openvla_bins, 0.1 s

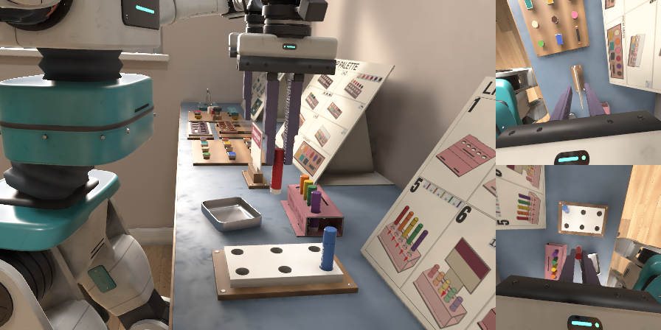R 45 -14 586, -5 96 28, -99 -2 -10, 15. L 21 -110 875, -4 96 29, 99 1 11, 32. Base. Camera 293, 4 -96 -29

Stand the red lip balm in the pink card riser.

134 124 144 128 128 128 0 128 128 128 128 128 128 63 128 128 128
